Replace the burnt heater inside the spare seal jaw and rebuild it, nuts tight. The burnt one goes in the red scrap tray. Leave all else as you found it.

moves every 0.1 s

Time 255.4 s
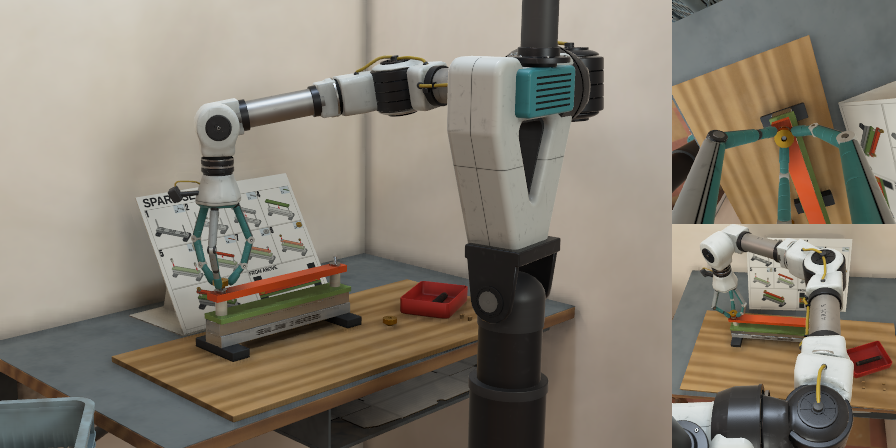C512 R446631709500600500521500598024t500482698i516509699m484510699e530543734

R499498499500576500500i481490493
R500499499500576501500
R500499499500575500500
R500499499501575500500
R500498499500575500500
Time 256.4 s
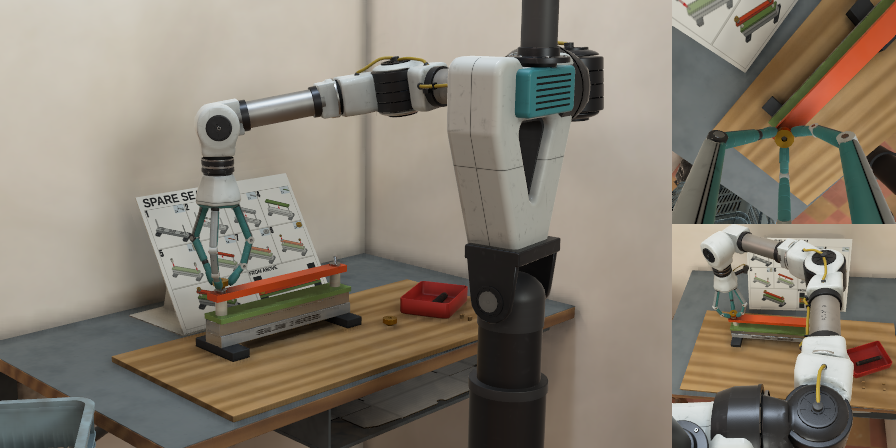C512 R446631709500600500576500435024t500482698i516509699m484510699e530543734

R500498499500575500500
R500499499500575500500
R500499499500576500500
R500498499500576500500
R500498499500576500500
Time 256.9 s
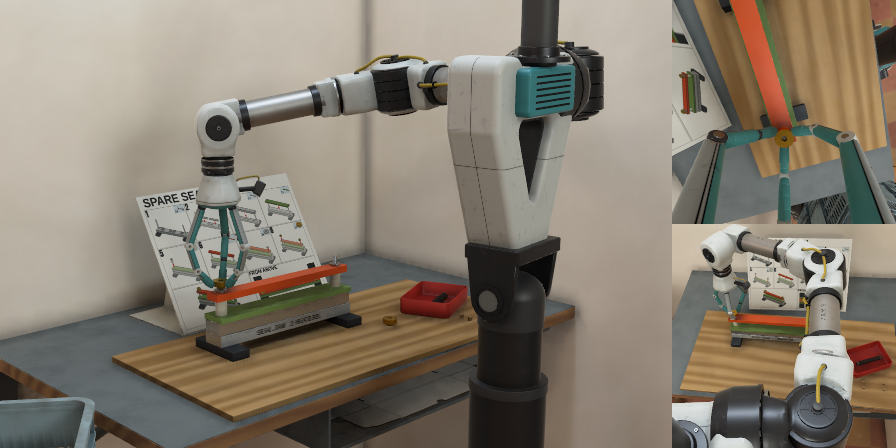C512 R446631709500600500483500401024t500482698i516509699m485510699e530542734

R500498499500575500500m516487493
R500499498500575500500
R500499498500566500500t500507498i490495497m508493497
R500498498500551500500t500501500i500500501m500501500
R500498499500533500500t500499500i501501500m499501500
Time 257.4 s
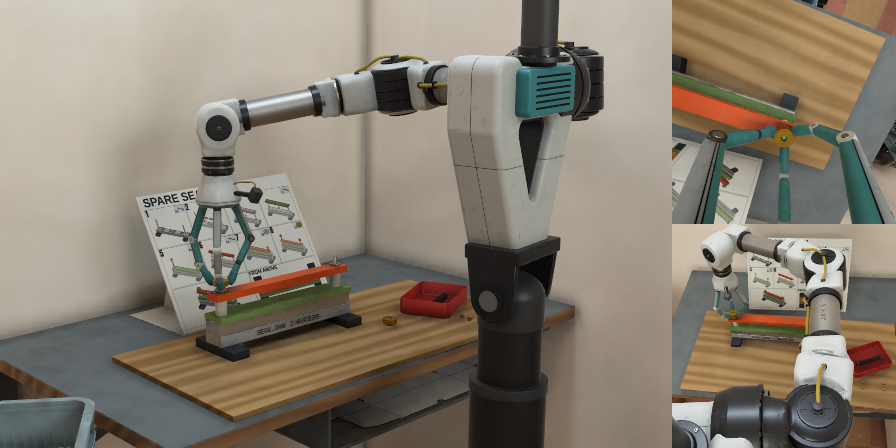C512 R446631709500600500412500452026t500481699i518509699m484511699e530543734

Rt500499500i501501500m499501500
Rt500499499i501501499m498500500
R501499498t500498500i502502500m497501500
Rt500498500m498501500
Ri501501500
Rt500498500i501501500m499501500
Rm498501500
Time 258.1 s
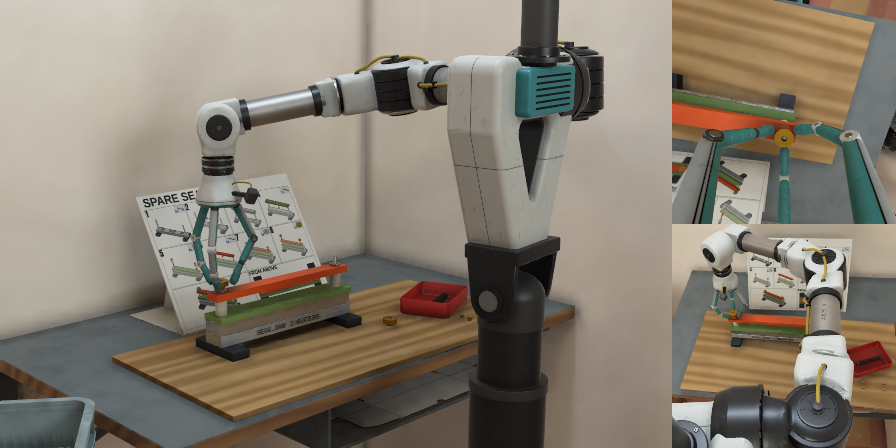C512 R446631709500600500408500460034t500477699i521512699m480512699e530542734

R500499499501488500500t500498501
R500499499501466500500m499500501
R500499499500445500500i501500500
R500499498500432500500
R500499498500427500500
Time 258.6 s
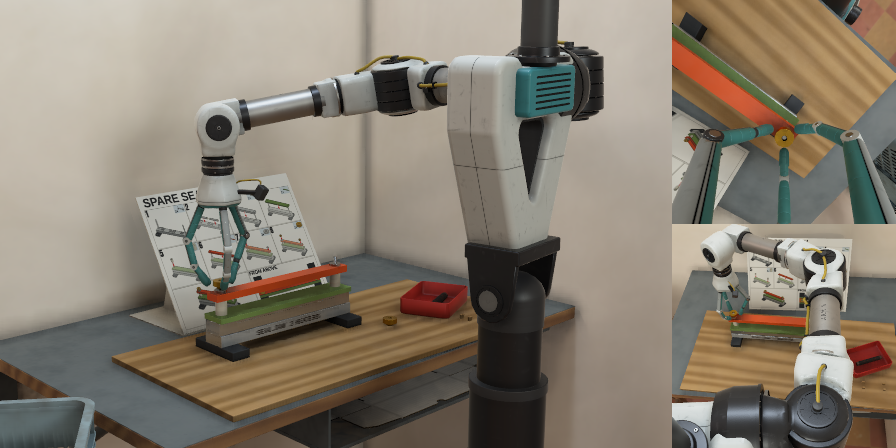C512 R446631709500600500444500417037t500475700i522512699m479512700e530543734

R500499499500425500500
R500499499500425500500
R500499499500425500500
R500499498500425500500
R500499498501425500500e499498499
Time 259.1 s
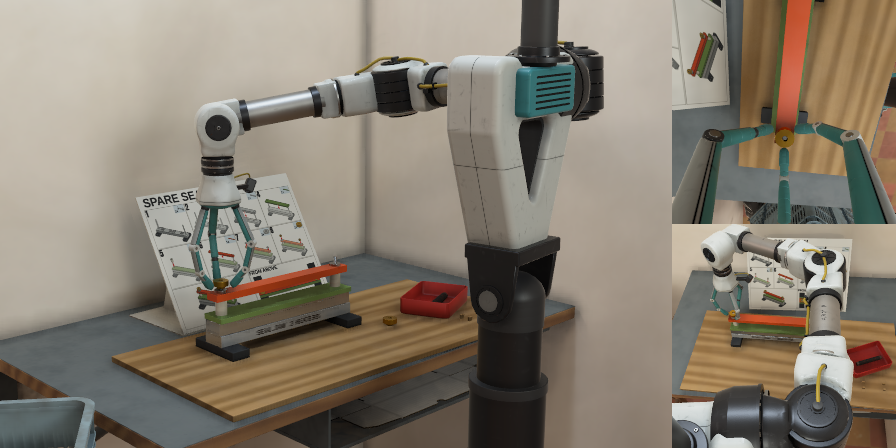C512 R446631709500600500542500409037t500475700i522512699m479512700e530543734

R500499498501425500500
R500499498501425500500
R500499498500425500500
R500499498500425500500
R500499498500425500500
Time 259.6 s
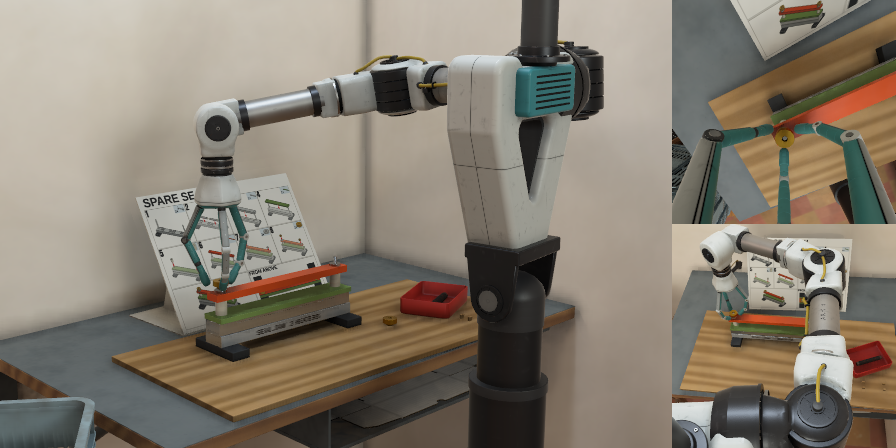C512 R446631709500600500599500489037t500475700i522512699m479512700e530543734

R501499499500425500500
R501499498500425500500
R501499499500425500500
R501498498500425500500
R500498498500425500500
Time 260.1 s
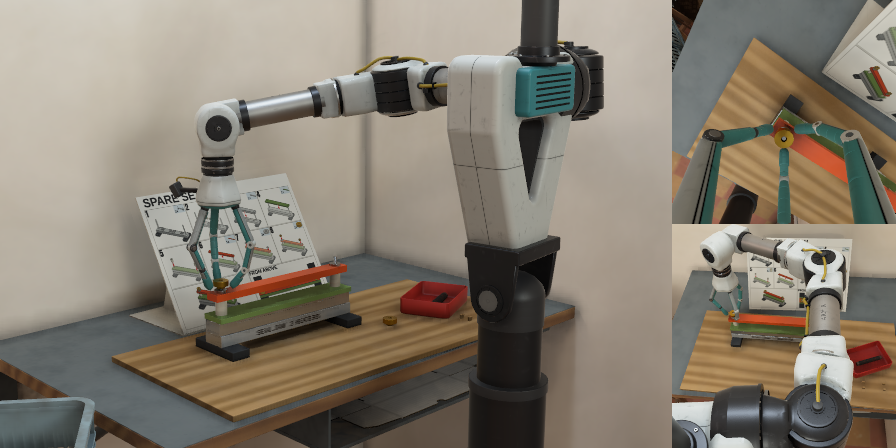C512 R446631709500600500568500573037t500475700i522512699m479512700e530543734

R500498498500425500500
R500499499500425500500
R501499499500425500500
R501499499500425500500
R501499499500424500500
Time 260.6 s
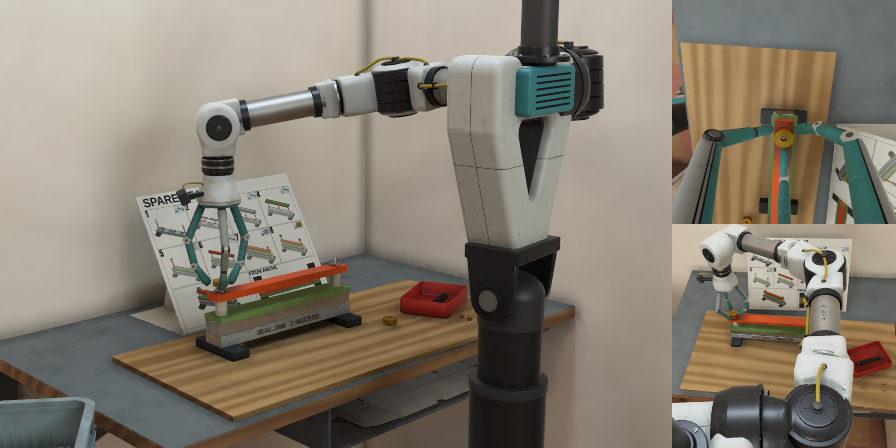C512 R446631709500600500462500593037t500475700i522512699m479512700e530543734

R501499498500424500500
R501499499500425500500
R500499499501425500500
R500499499501434500500t500506500i496498501m505497500
R500499498501449500500
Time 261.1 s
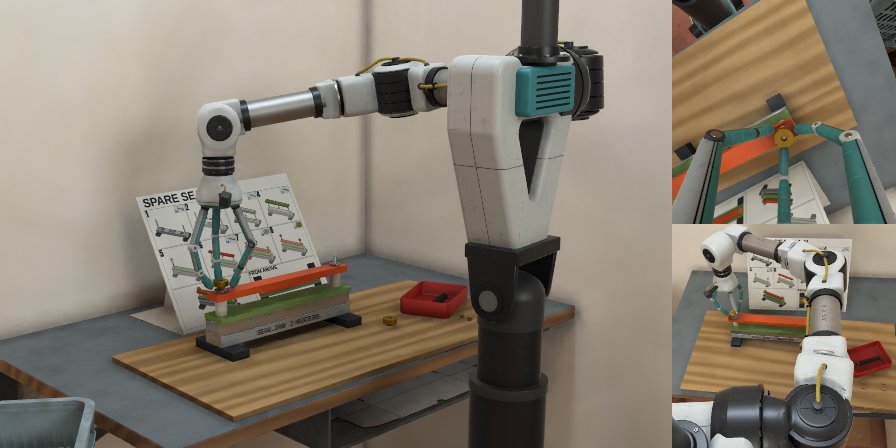C512 R446631709500600500404500526034t500477700i521512699m480512700e530544734

R500499498500467500500t500505500i496498500
Rt500503499i496498499m504498499
Rt500507497i491495496m510495496
Rt500508497i491494496m511494496
Rt500509497i490493496m512494495
Rt500510497i488493496m514493495
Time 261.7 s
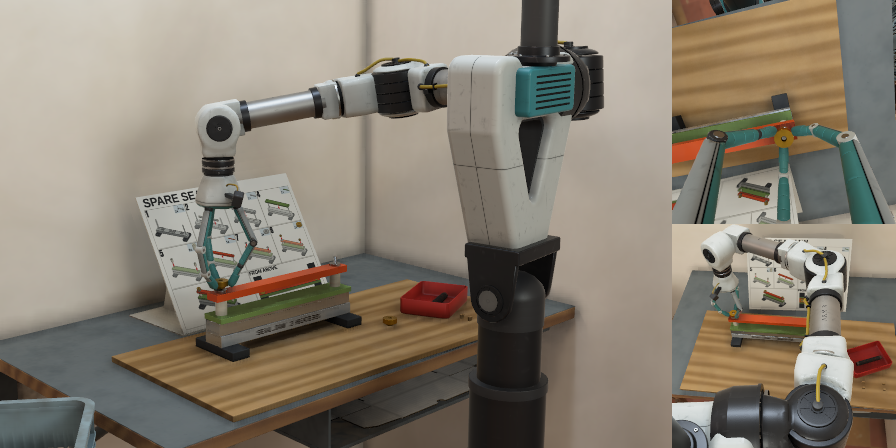C512 R446631709500600500400500498024t500481699i516509699m484509699e530544734

R500498499500504500500t500511497
R500498498500523500500m514493495
R500498498500545500500i488492496e498497499
R500498498500563500500
R500498498500571500500t500510497i486494495m513491495
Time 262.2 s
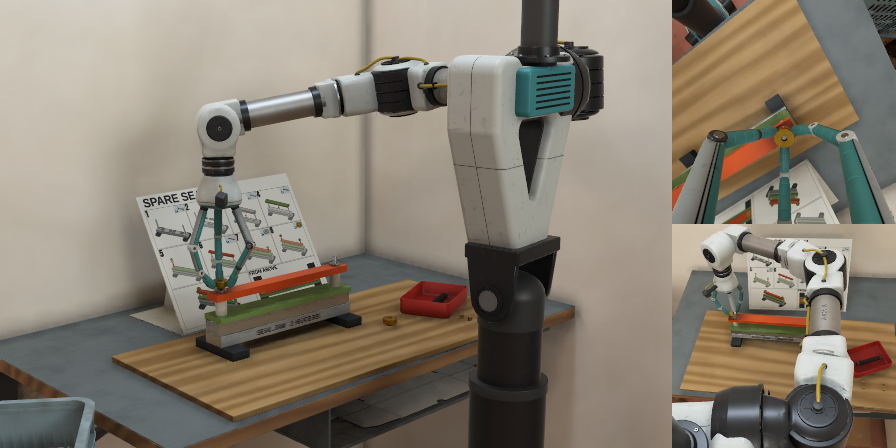C512 R446631709500600500410500543024t500482699i517508699m485510699e530543734

R500498498500574500500
R500498498500575500500
R500498498500575500500
R500498498500575500500
R500498498500575500500
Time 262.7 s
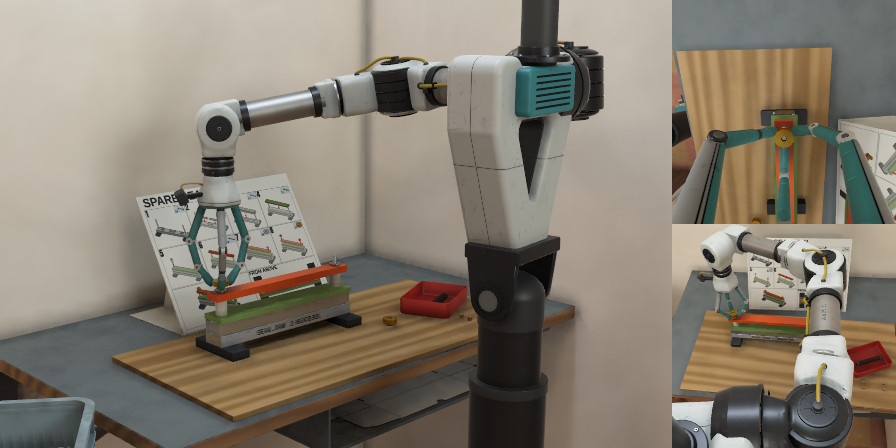C512 R446631709500600500490500600024t500482699i516509699m484510699e530543734

R499498498500575500500
R499498498501575500500
R499498499501575500500
R500498499501576500500t500512497i485493495m516489494
R500498499500576500500t500513496i482491494m518488493
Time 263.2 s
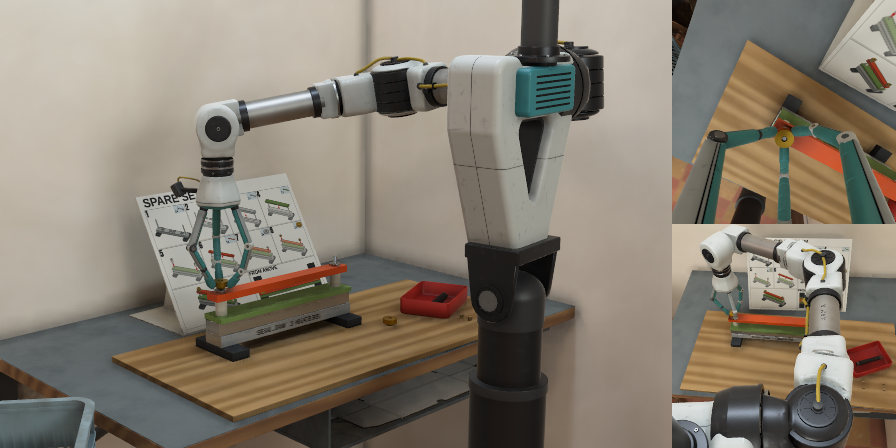C512 R446631708500600500580500559024t500482699i516510699m484510699e530543734

R500498499500576500500t500514495i480490493m520487492
R500498499500575500500t500512496i483491494m517488493e500498500
R500498499500575500500t500509498i487493496m514490495
R500498499501575500500
R500498499501575500500t500509497i486493495
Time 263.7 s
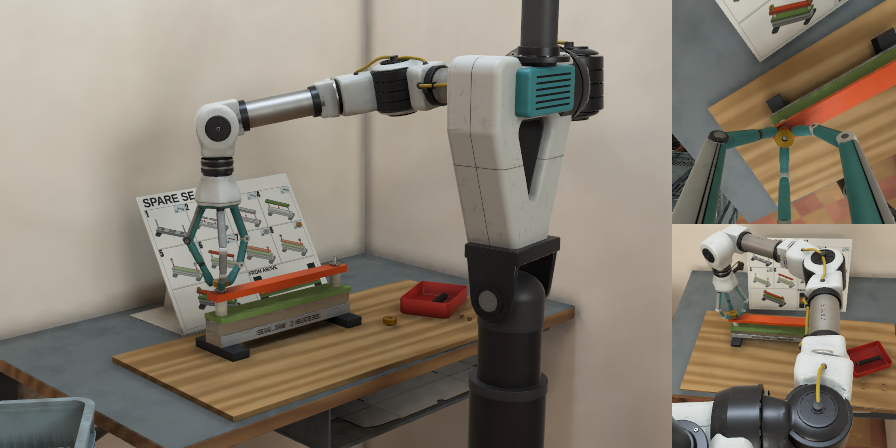C512 R446631709500600500592500461024t500482699i516510699m484510699e530543734

R500499499501575500500m513491495
R500499499500575500500t500508497i487494495
R501499499500575500500
R501498499500575500500t500509497i486493495m513490495
R501498499500575500500
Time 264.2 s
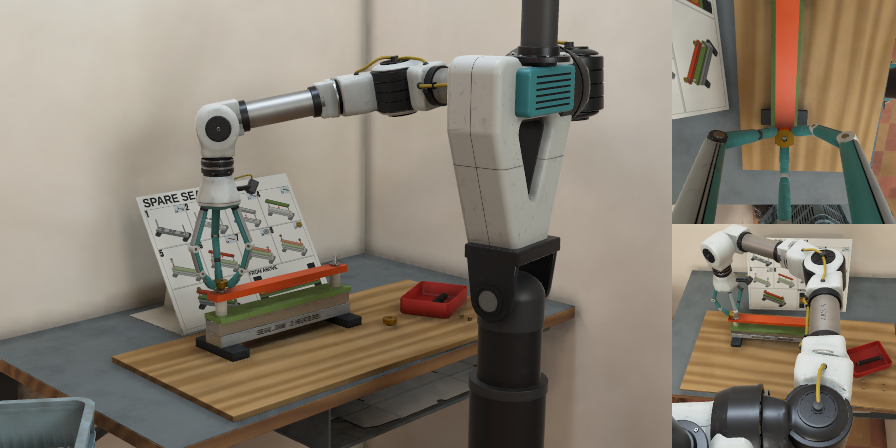C512 R446632709500600500525500403024t500482699i516510699m484510699e530543734

R501498499500575500500
R501498498501576500500
R500498498501576500500
R500498498501573500500t500507498i489495496m510493496
R500498498500559500500t500502499i496498499m503498499
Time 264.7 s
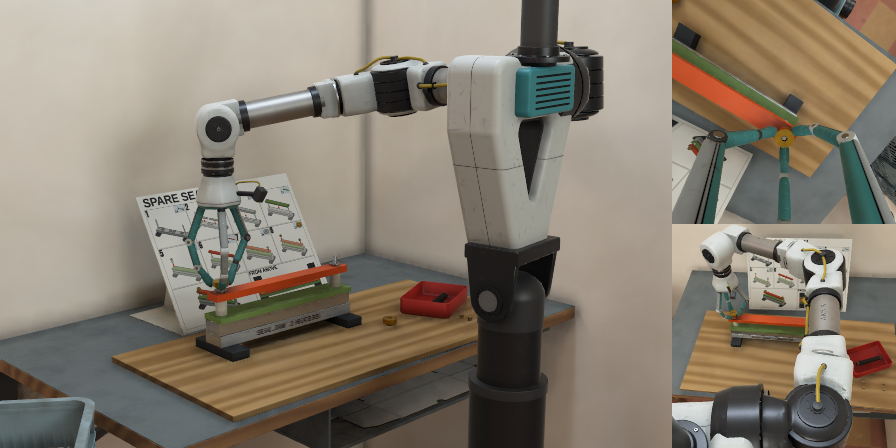C512 R446632709500600501423501436025t500482699i517509699m484510699e530543734

R501498498500542500500t500499500i500501500m499500500e500498500
R501498499500524500500i501501500m499501500
Rt500499500i501502500m498501500
Rt500498500i502502500m498501500
Rt500497500m498501500
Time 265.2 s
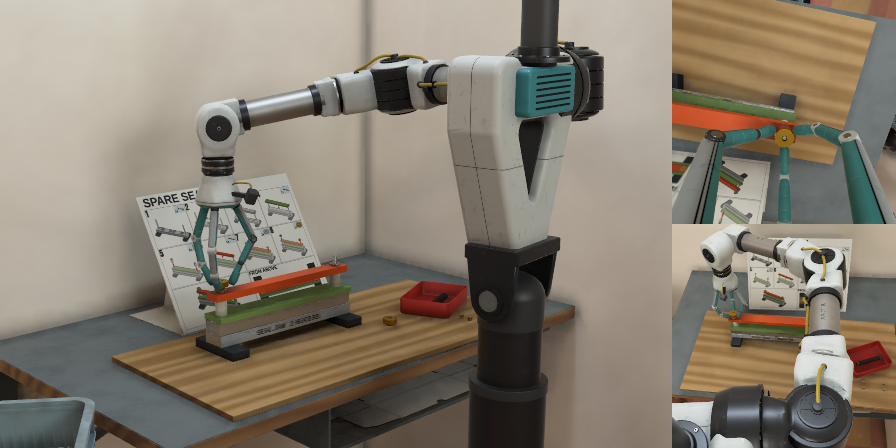C512 R446631709500600500408500461031t500479699i519512699m481512699e530542734

R500500498i502501500m497501500
Rt500498500
R500499498500487500500
R500499499500466500500i501500500
R500499499500445500500t500499501
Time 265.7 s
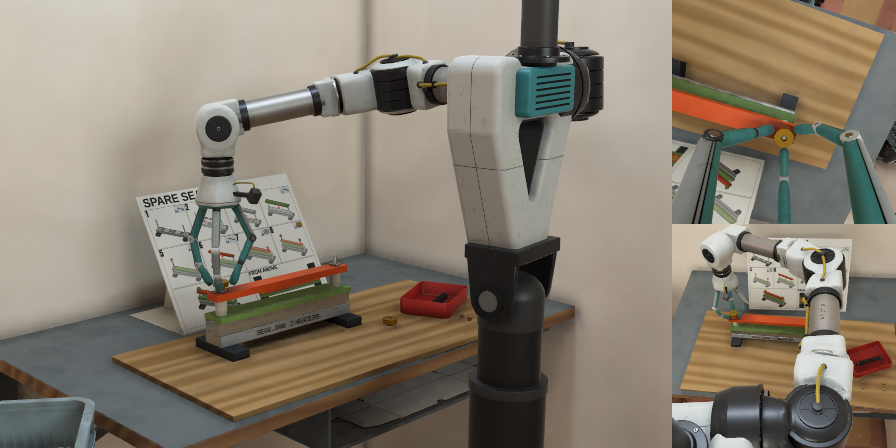C512 R446631709500600500417500444036t500476699i521512699m479512699e530542734

R500499499500432500500
R500499499500427500500
R500499499500425500500
R500499499500425500500
R500499498500425500500
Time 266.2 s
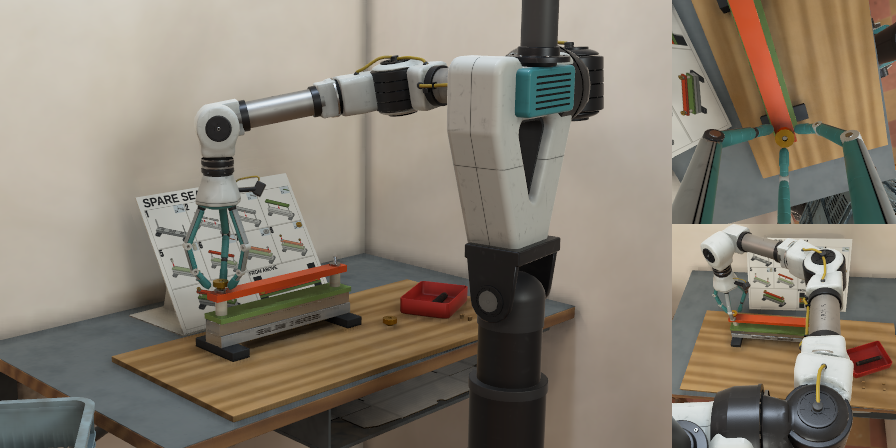C512 R446631709500600500502500400037t500475700i521512699m479512699e530543734

R500499498500425500500
R500499498500425500500
R500499498500425500500
R500499498500425500500
R500499498500425500500
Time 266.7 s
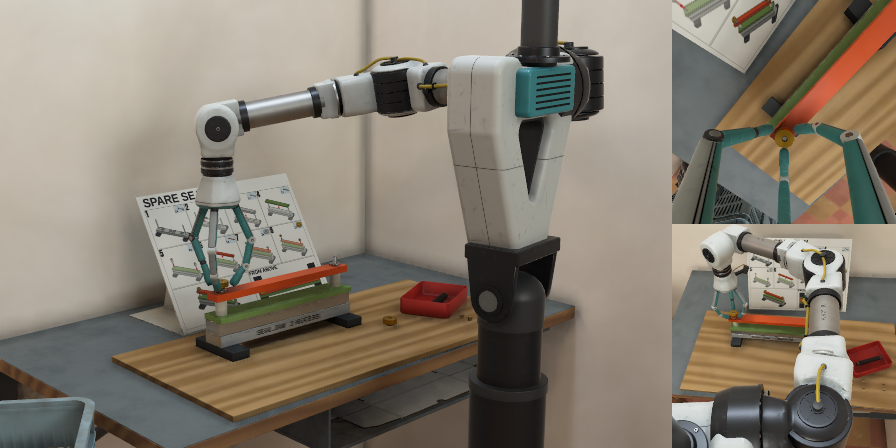C512 R446632709500600500581500442037t500475700i521512699m479512699e530543734

R500498498500425500500
R501498498500425500500
R501498498500425501500
R501499498500424501500
R501499499500425500500
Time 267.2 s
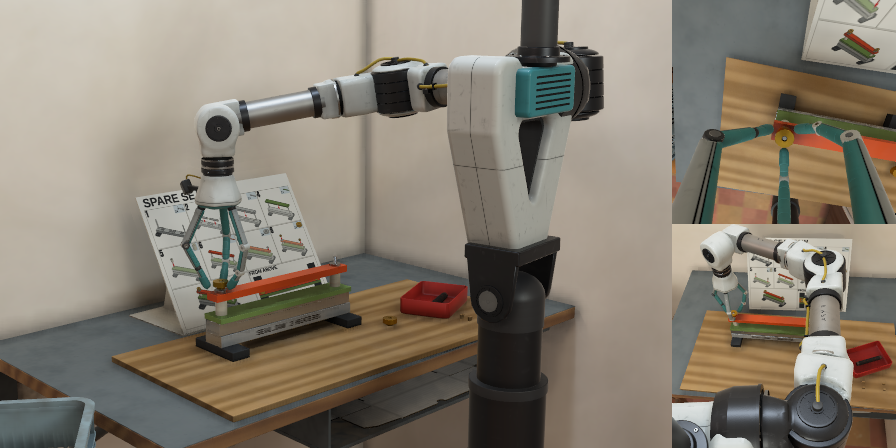C512 R446631709500600500587500549037t500475700i521512699m479512699e530543734

R500499499500425500500
R500499499500425500500e498498499
R500499498500425500500
R501499498500425500500
R501499498500425500500
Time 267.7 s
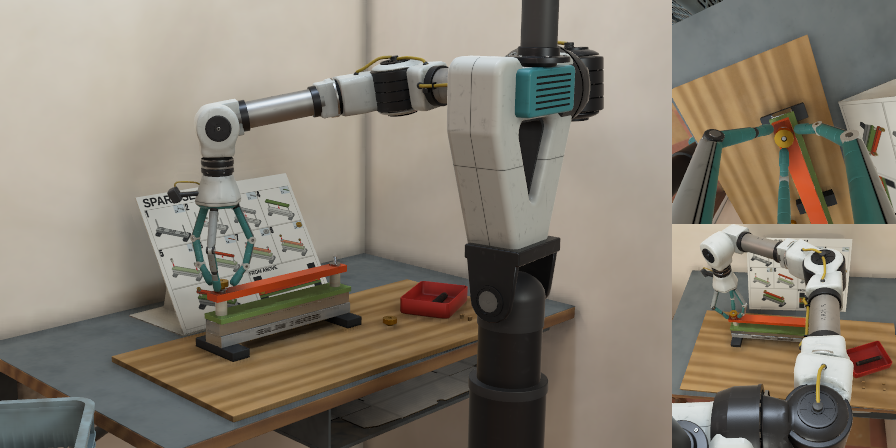C512 R446631709500600500513500599037t500475700i521512699m479512699e530543734

R501499499500425500500
R500499499500425500500
R500499499500425500500
R500499499500425500500
R501499499500424500500
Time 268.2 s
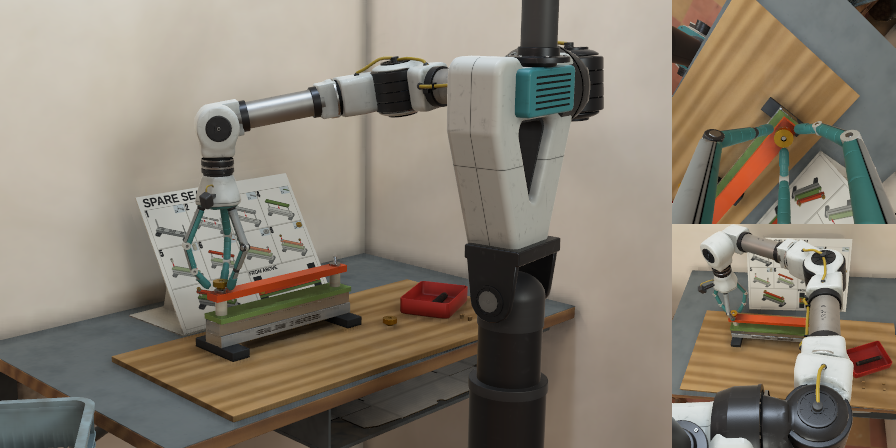C512 R446631709500600500415500553037t500475700i521512699m479512699e530543734

R501499499500433500500t500506500i496498500m504497500
R501499498500449500500
R500499498500468500500i496498500m504498500
R500499498500483500500t500504499i496498499m504498499
Rt500510496i489494496m511494496
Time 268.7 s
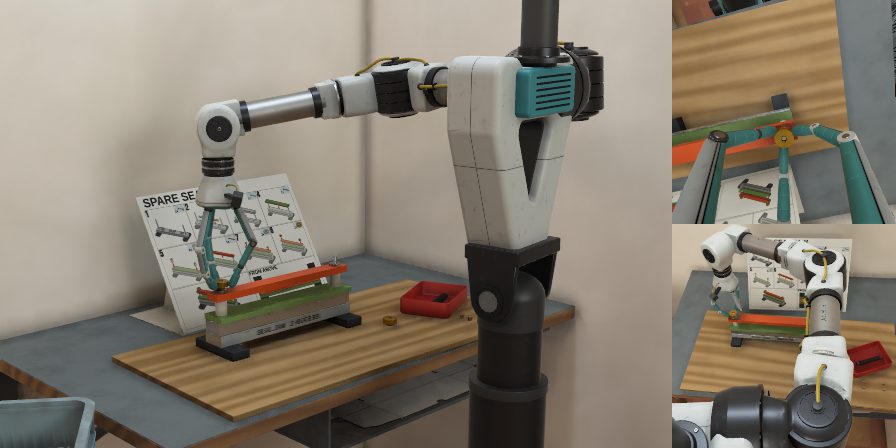C512 R446632709500600500400500498026t500481700i517510699m483509699e530544734

Rt500516494i482489493m519490493
Rt500516494i482488493m520489492
Rt500515495
R500498499501504500500
R500498499501523500500
R500498498500545500500
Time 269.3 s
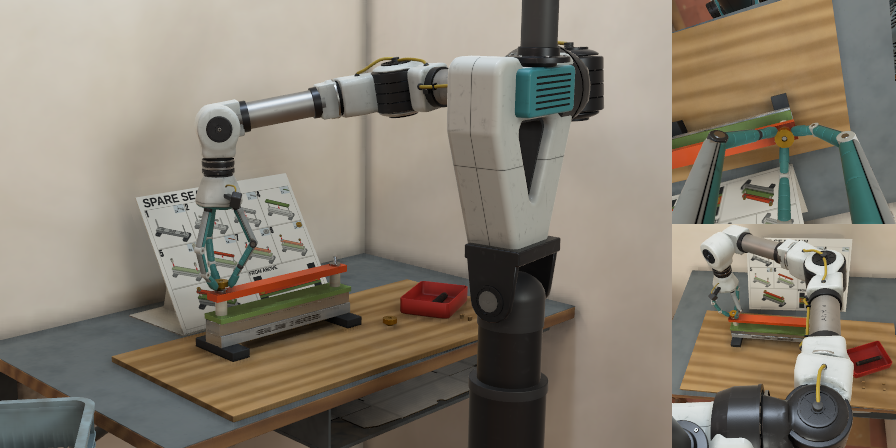C512 R446632709500600500400500509024t500482698i517509699m485510699e530543734

R500498498500563500500
R500498498500572500500
R500498498500574500500
R500498498500575500500i481490493m518488493e500498500
R500498498500575500500
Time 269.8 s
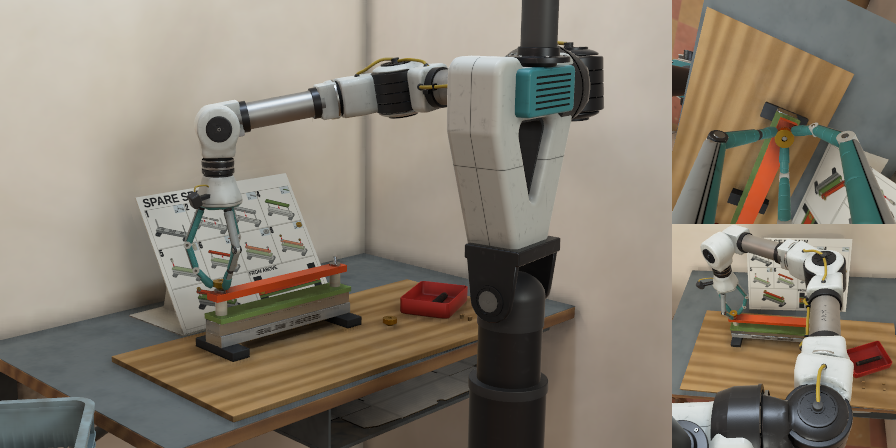C512 R446632709500600500451500587024t500483698i516509699m485510699e530544734

R499498499500575500500
R499498499501575500500
R499498499501575500500
R500498499501575500500
R500498499500576501500i481490493m518487492
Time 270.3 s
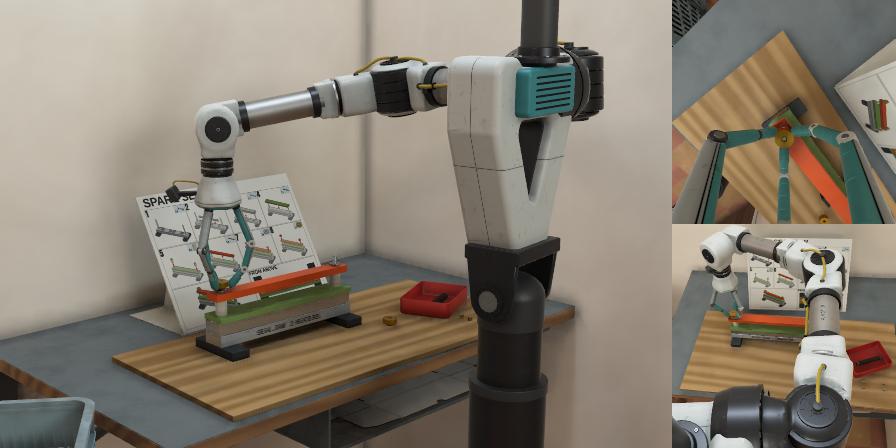C512 R446632708500600500549500587024t500483698i516509699m484509699e530543734

R500498499500576501500
R500498499500576500500
R500498499500575500500
R500498499500575500500
R500498499500575500500
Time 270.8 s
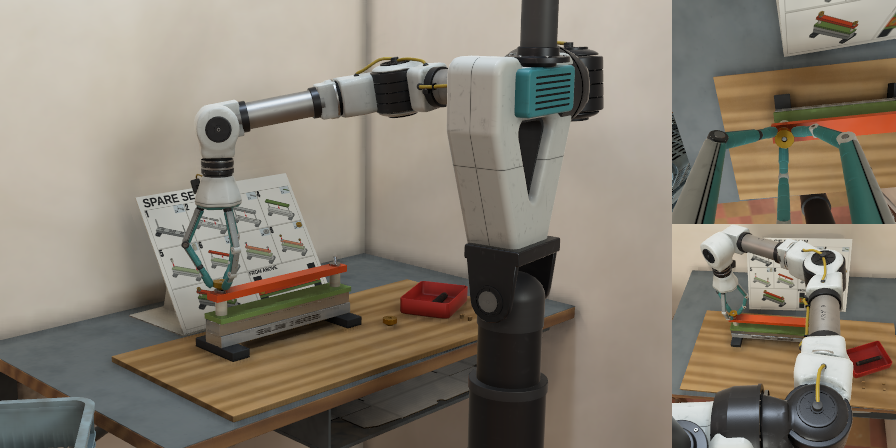C512 R446632709500600500600500502024t500483698i515510699m484509699e530543734

R500498499500575500500
R500498499500575500500
R500498499501575500500e499497499
R501498499501575500500
R500498498500575500500
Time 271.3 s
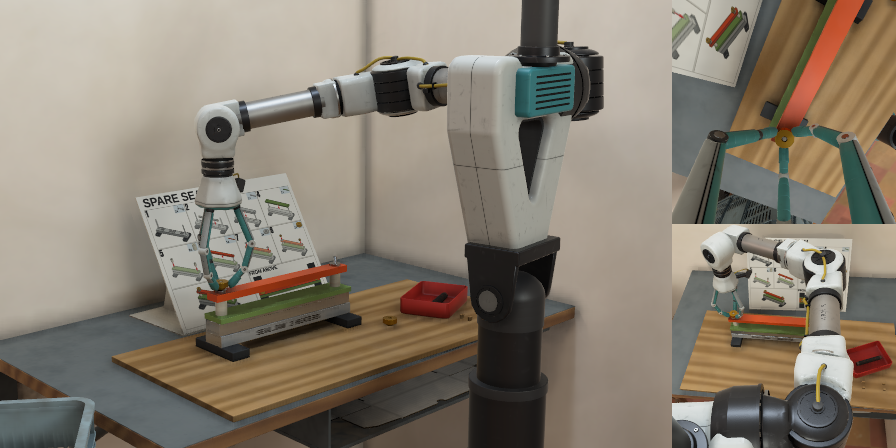C512 R446632709500600500553500415024t500483698i516510699m484509699e530543734

R500498498500575500500
R500498499500576500500
R501498499500576500500
R500498498500575500500
R501498498500575500500
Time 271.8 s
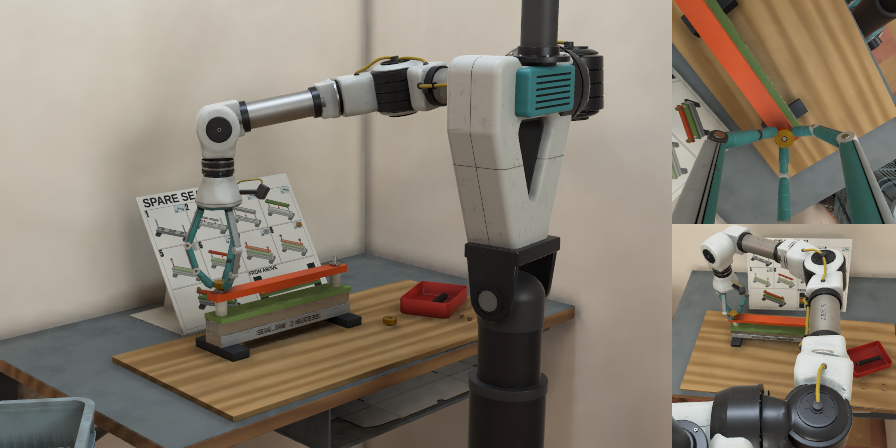C512 R446632709500600500455500411024t500483698i516510699m484509699e530543734

R500498498500572500500t500511497i486491495m515491495
R500498498500559500500t500504499i495497498m505497498
R500498498500542500500t500499500i500501500m499500500
R501498498500524500500i501501500m498500500
Rt500499500i501502500m498501500
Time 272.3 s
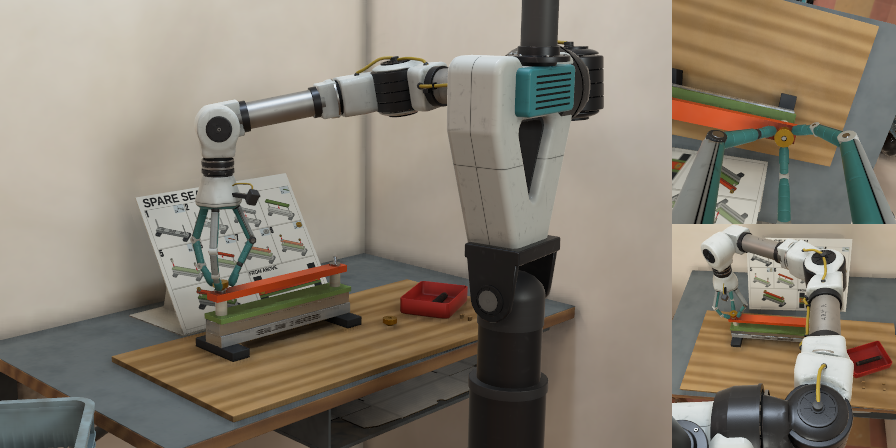C512 R446632709500600500410500457028t500480699i518510699m483510699e530543734

Rt500499500i501502500m498501500
R500499499t500498500i502502500m498501500
hold
Rt500498500m499501500
R500500498501488500500t500498500i501500500m499501500
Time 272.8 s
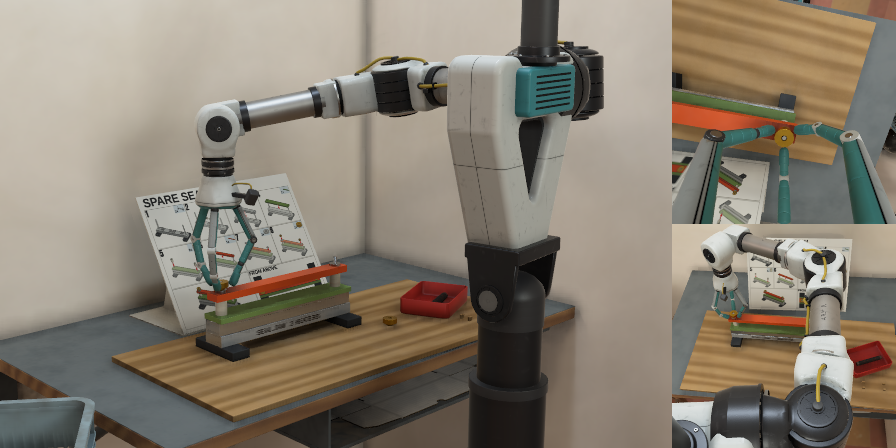C512 R446632709500600500408500460034t500477699i520512699m480512699e530543734

R501499498501466500500t500498500m499501500
R501499498500445500500
R500499499500432500500i501500500m499500500
R500499499500427500500
R500499499500426500500
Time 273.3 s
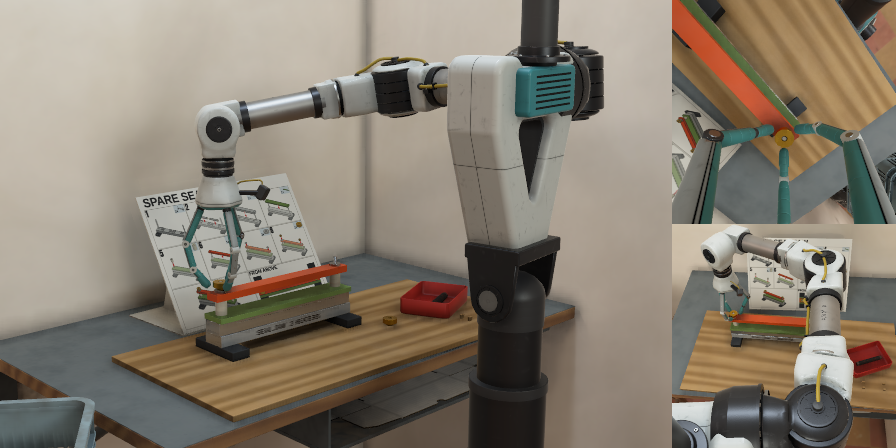C512 R446632709500600500453500412036t500476699i521512699m479512699e530543734

R500499499500425500500t500499500e498498499
R500499499500425500500
R500499499501425500500
R500499498501425500500
R500499498501425500500
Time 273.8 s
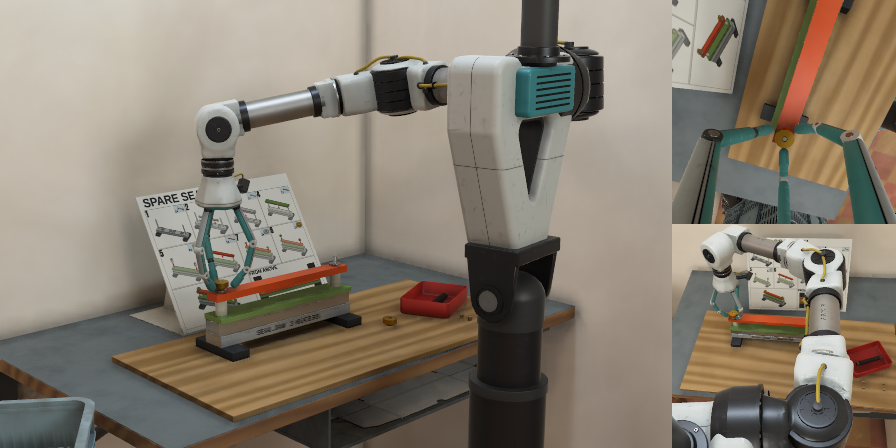C512 R446632709500600500560500420037t500475699i521512699m479512699e530543734

R500499498500425500500
R500499498500425500500
R500499498500425500500
R500499499500425500500
R501499498500425500500
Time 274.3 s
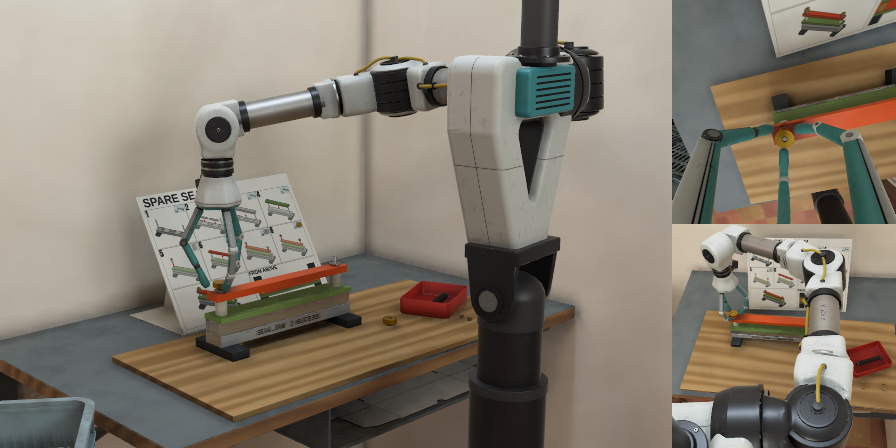C512 R446632709500600500599500510037t500475699i521512699m479512699e530543734

R501499498500425500500
R501498498500425500500
R500498498500425500500
R500498499500425500500
R500499499500425500500
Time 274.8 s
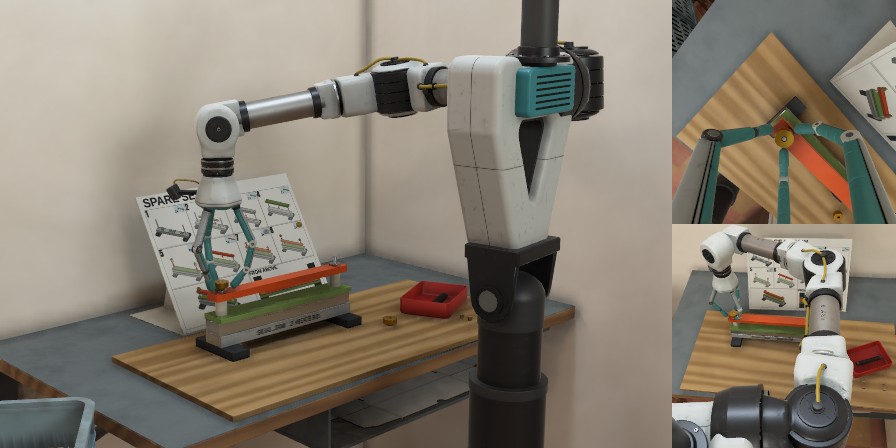C512 R446632709500600500551500586037t500475699i521512699m479512699e530543734

R501499499500425500500
R501499499500425500500
R501499498500425500500
R501499498500425500500
R501499498500425500500
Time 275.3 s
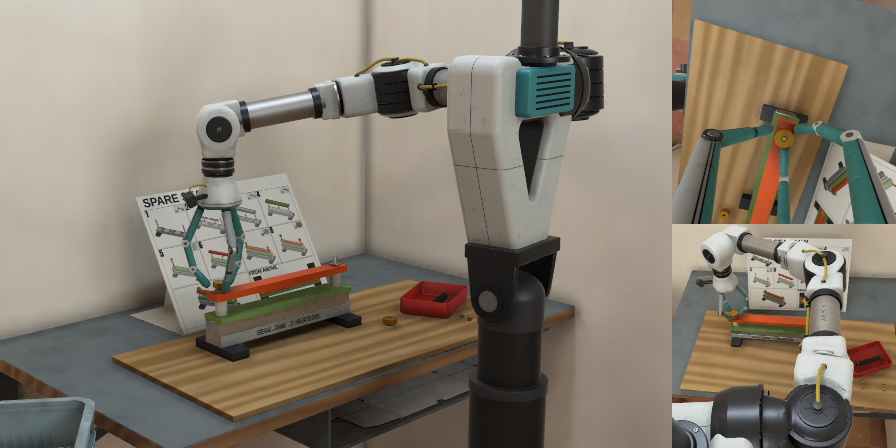C512 R446632709500600500453500588037t500475699i521512699m479512699e530544734

R500499499500425500500
R500499499500425500500
R500499499501434500500t500504500i496498500m504498500
R500499499501449500500
R501499499501467500500t500504500m504498500
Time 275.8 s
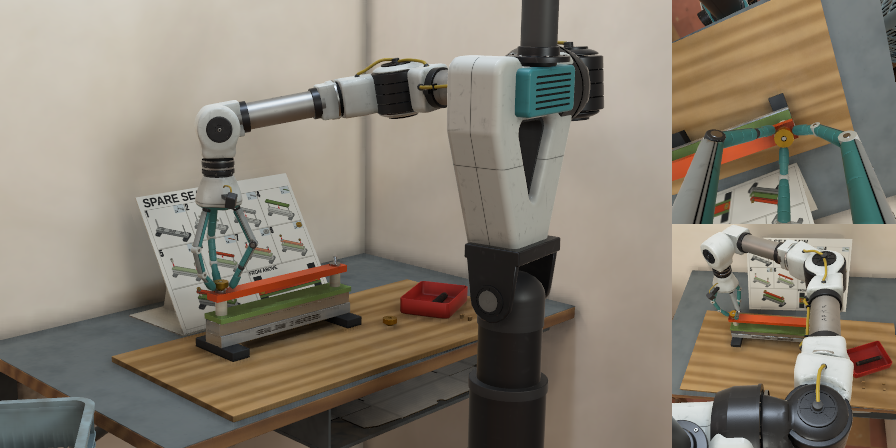C512 R446632709500600500400500508029t500479699i518511699m482510699e530544734

R501499499500483500500t500501500m501500500
Rt500504499i494496498m506497498
Rt500508497i489493496m511494496
Rt500508498i489493497
R500498498i489494497m510494497
hold
Ri489493496
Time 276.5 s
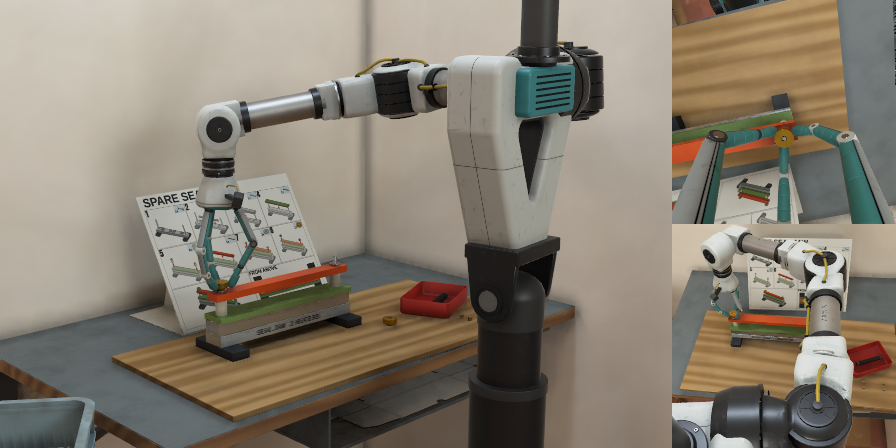C512 R446632709500600500400500498025t500481699i516510699m484509699e530544734

R500498498500512500500t500507498m511494496
R500498498500534500500e498496499
R500499498500555500500
R500499498500567500500
R500499498500572500500
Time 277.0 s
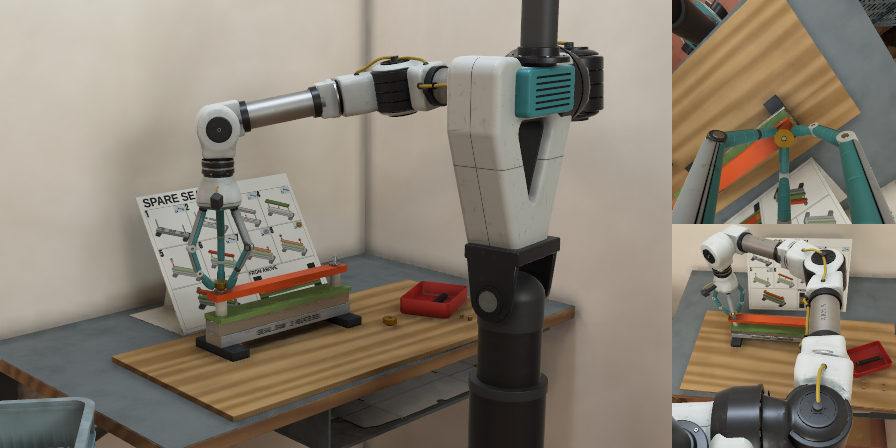C512 R446632709500600500414500552025t500481699i517509699m484509698e530543734

R500498498500574500500
R500498498500574500500i488495496
R500498498500574500500
R500498498500574500500
R500499498501574500500
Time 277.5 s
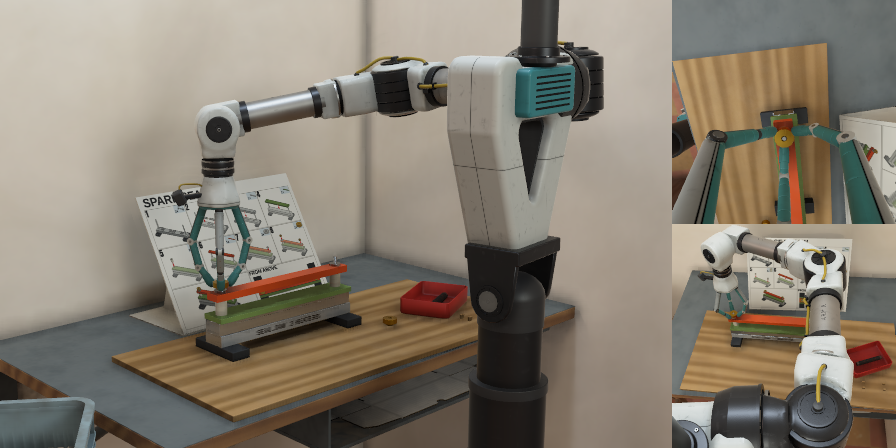C512 R446632709500600500499500600025t500481699i516510699m484509698e530543734

R500499498501575500500
R499498498501574500500
R499498499500574500500
R499498499500574500500t500508498i487494496m511492496
R500498499500575501500m512492496
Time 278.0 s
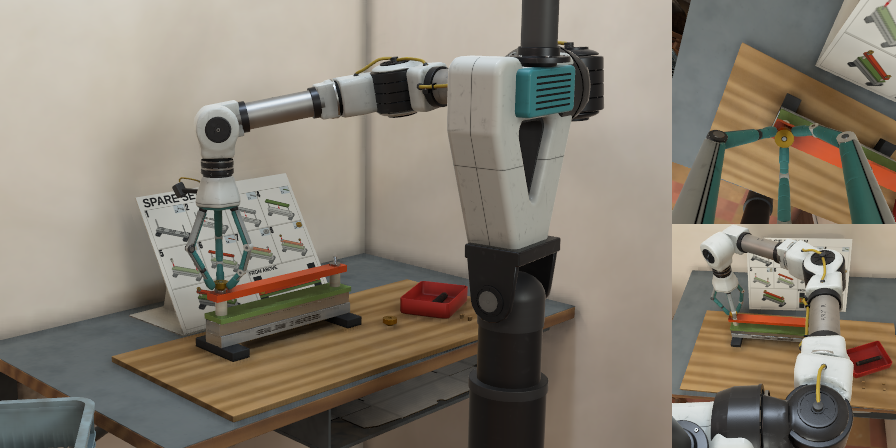C512 R446632709500600500584500554024t500482698i516510699m484510699e530543734

R500498499501575500500
R500498499501575500500t500506498i489495496m510493496
R500498499500574500500
R500499499500574500500
R501498499500574500500i486497496m509490496
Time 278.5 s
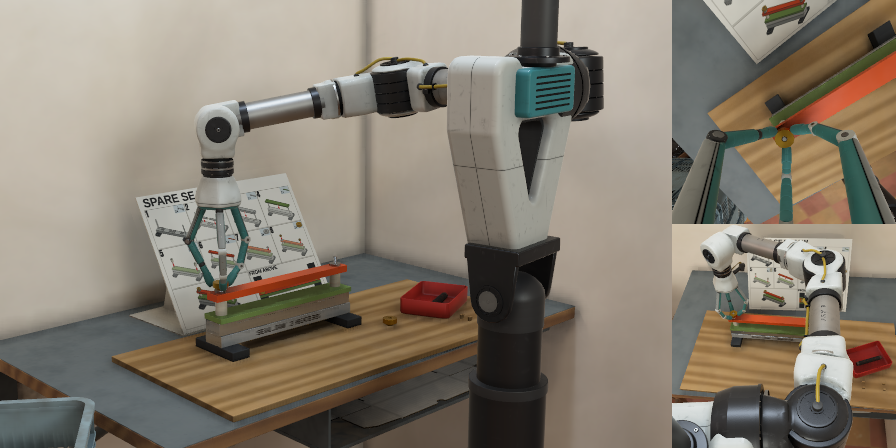C512 R446632709500600500594500466025t500482698i518507699m486513699e530543734

R501498499500575500500t500507498i484499496m509486496
R500498498500575500500i484502496m507482496e500497500
R500499499500575500500t500508498m507484496
R500499498500574500500i484502496m506483496
R499499499501575500500
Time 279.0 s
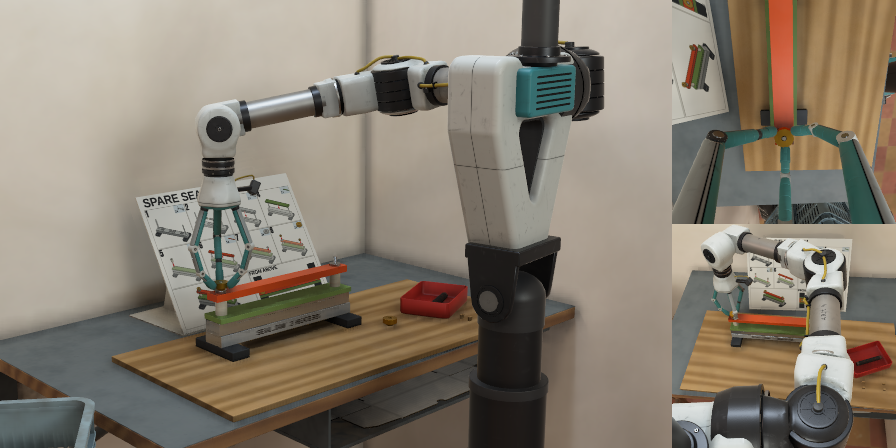C512 R446632709500600500510500401025t500481699i517508699m485511699e530543734

R500500499501575500500
R500499499501575500500
R501499499500575500500
R501499499500563500500
R500499498500541500500t500506498i482502495m513492495
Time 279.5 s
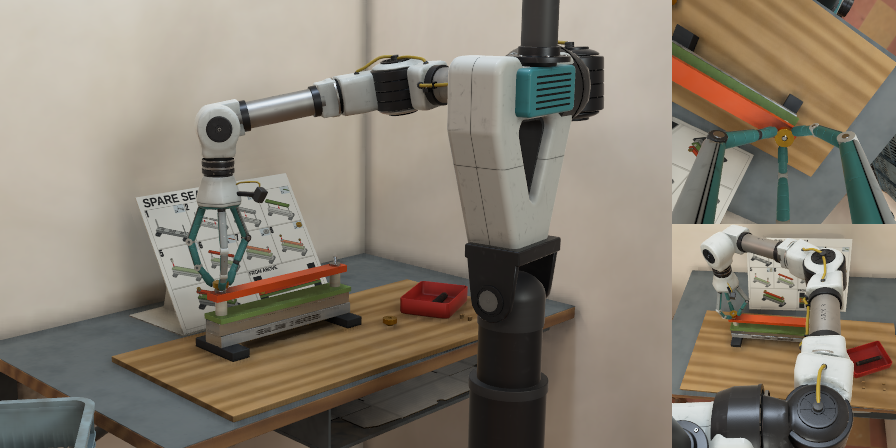C512 R446632709500600500424500435024t500482698i517510699m482506699e530542734

R500500498500520500500t500507498i484498496
R500499498m513495496
hold
hold
Rt500504499i487499497m510495497
Rt500501500i495500499m503498499
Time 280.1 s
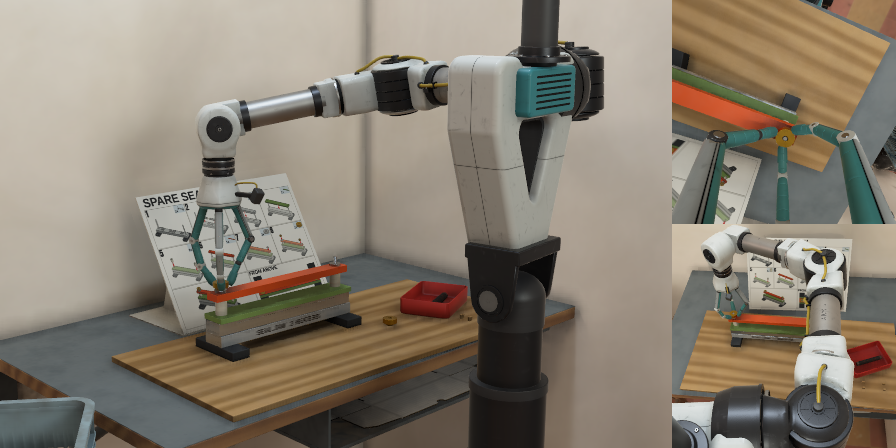C512 R446632709500600500417500444025t500482698i518509699m483507699e530542734

Rt500499500i500501500m499500500
Rt500499500i501501500
Rt500499500i501502500m499501500
Rt500498500i502502500m498501500
Rm498502500
hold
